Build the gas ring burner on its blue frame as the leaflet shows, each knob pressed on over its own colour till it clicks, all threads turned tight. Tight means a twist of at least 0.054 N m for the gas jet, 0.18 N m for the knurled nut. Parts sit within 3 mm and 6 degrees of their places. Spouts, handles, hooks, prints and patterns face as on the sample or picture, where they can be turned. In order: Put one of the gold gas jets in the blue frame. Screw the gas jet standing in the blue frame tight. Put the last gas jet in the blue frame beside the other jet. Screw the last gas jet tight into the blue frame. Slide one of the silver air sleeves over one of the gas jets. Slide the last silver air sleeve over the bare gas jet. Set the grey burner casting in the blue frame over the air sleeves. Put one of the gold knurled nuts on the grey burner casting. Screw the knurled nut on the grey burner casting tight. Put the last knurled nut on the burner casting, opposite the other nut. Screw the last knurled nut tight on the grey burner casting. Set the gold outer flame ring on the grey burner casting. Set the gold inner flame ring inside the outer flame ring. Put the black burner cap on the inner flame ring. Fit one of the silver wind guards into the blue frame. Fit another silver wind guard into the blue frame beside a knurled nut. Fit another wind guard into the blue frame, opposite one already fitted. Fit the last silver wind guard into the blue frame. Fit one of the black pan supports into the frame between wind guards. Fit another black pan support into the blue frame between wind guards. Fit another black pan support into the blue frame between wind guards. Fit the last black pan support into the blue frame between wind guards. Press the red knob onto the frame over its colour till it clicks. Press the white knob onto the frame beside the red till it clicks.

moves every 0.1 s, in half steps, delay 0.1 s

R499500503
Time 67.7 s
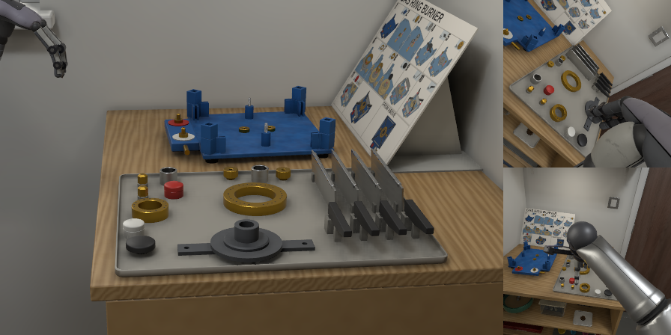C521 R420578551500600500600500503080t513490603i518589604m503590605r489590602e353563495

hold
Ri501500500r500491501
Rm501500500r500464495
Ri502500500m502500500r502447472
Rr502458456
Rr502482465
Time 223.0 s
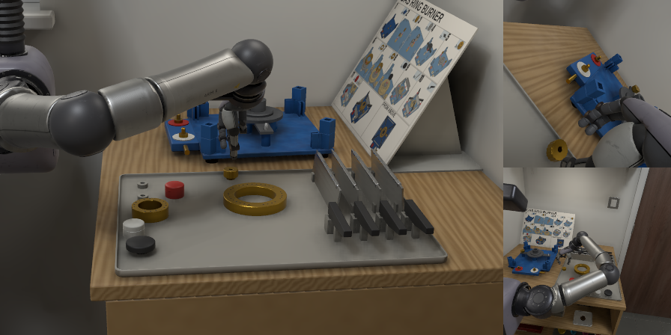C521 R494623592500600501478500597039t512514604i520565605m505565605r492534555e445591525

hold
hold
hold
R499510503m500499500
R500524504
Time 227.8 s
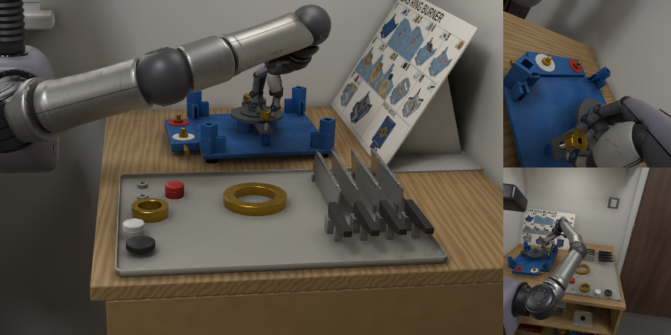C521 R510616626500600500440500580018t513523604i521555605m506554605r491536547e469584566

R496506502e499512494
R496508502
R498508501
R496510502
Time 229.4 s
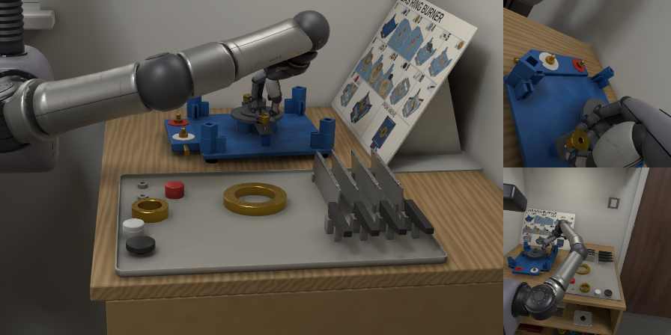C521 R510618625500600500439500579018t514523604i520555605m505554605r491536547e469586565

R499488503
R498490501
hold
hold
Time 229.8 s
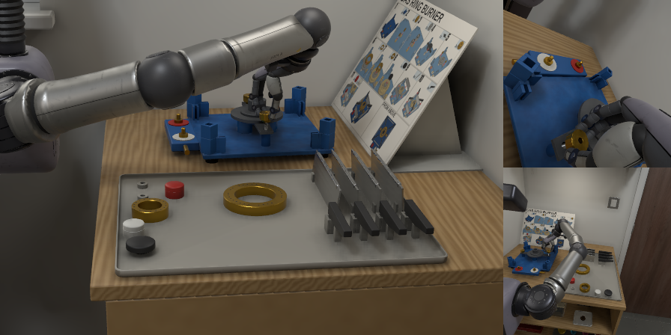C521 R510616626500600500439500579018t514523604i520555605m505554605r491536547e469585566

Rt500516495i499492498
hold
R496498502
R496498502501500497500
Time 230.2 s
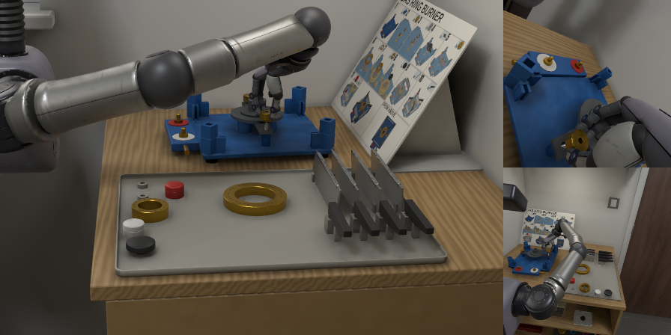C521 R510616626500600500439500579018t513523604i520555605m505554605r491536547e469585566

R496500502
R496504502
R496508502
R496510502
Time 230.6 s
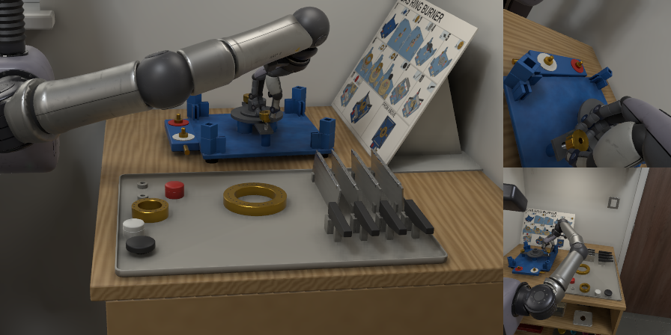C521 R510617626501600501439500579018t512523604i520555605m505554605r491536547e469585565

R498510501
R498512501
R498512501
hold
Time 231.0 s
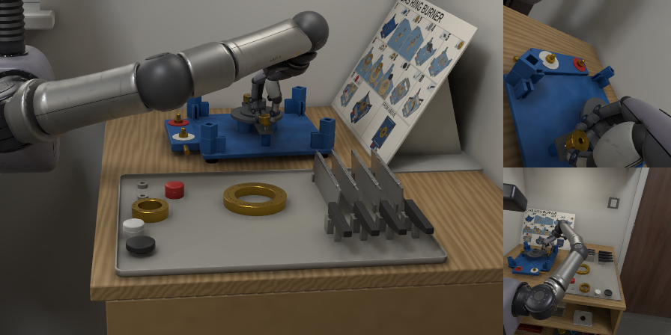C521 R510619626501600501439500579018t512523604i520555605m505554605r491536547e469586564

hold
hold
R496500502498534501500
R496500502498570501500t503515496
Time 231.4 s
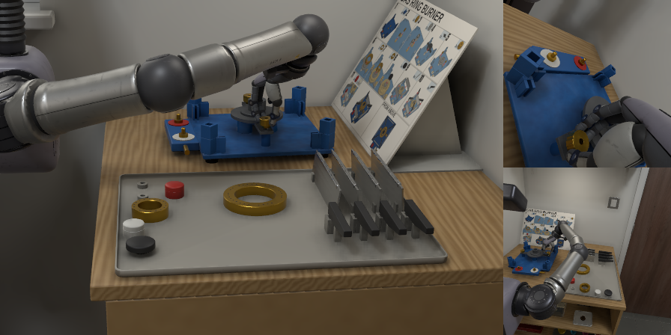C521 R510620626501600501439500580018t511523604i520554605m505554605r491536547e469586563

R496500500498606501500e462478410
R496500500500626500500
R496500502501638502500
R496498502503642501500e437432444
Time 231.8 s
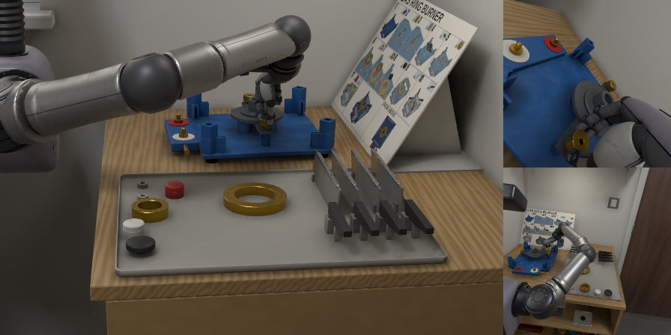C521 R510620626500600499485501599018t511523604i520554605m505554605r491536547e464583553

R494498502502638499500
R494498502502634499500
R494500502502632499500
R494498502502634499500t505514496i499493498
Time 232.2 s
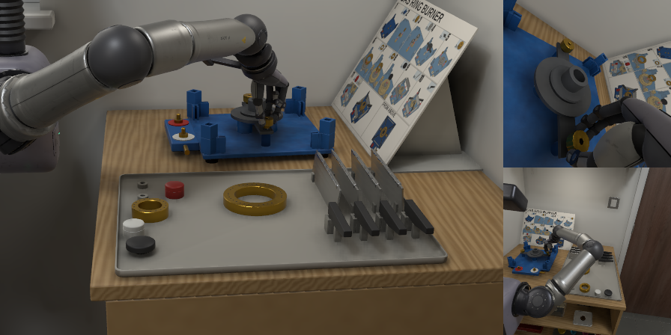C521 R510620626499600499560501580018t511524604i520554605m505555605r491536547e454570547

R496498502499628498500
R496498502499620498500
R496498502498590496500
hold
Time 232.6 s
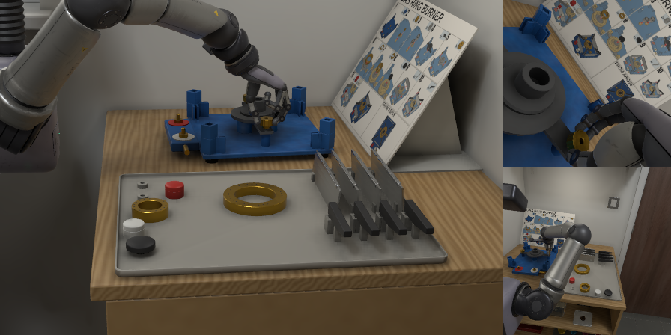C521 R510620626499600501598501519018t511524604i520555605m505555605r491536547e445552563

R497498503499522498500
hold
hold
R497498503
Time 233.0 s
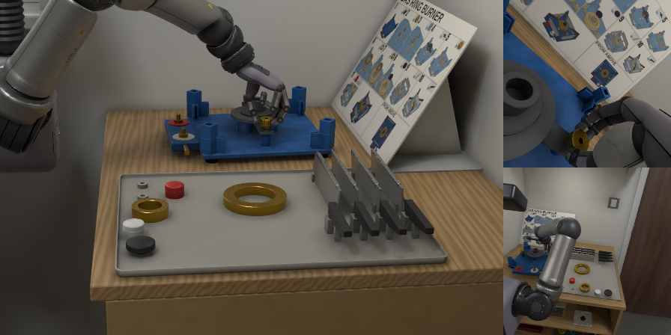C521 R510620626500600501600500496018t512524604i520555605m505555605r491536547e442549570

R497498503498498501500t502509498i499495499m500495498
R496498502498496501500t501502500i500499500m500499500
R498498501498488501500t500499500i500501500m500501500
R498498501500468500500t500498500i500502500m500502500
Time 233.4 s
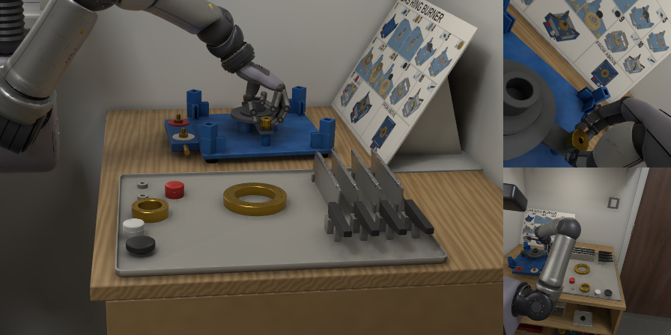C521 R510620626500600501600500497020t512523604i521556606m505556606r491536547e442549570

R498500501500446500500t500497500i500503500m500503500e516526441
R498500501500428500500t500495500i500505500m500506500r500500501
R500500500500418500500t500487500i500513500m500515499r500499504
R501498502500420500500t500487500r500499504
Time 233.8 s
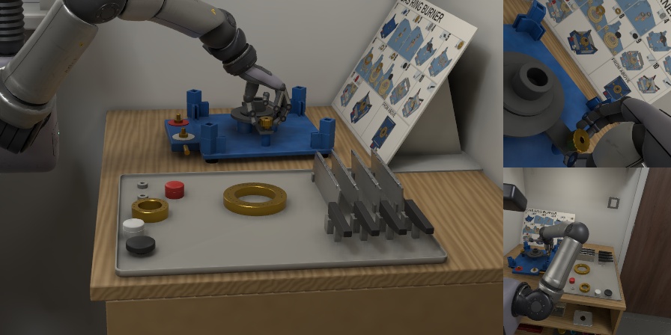C521 R509620626499600500594501533035t512517604i521564606m505564606r491535548e445554559

R507498506502432499500i499508500m501508500r500499505
R521498519499456498500m501502500r500499504
R530498531499478498500r500499504e535530511
R523498534e526516526
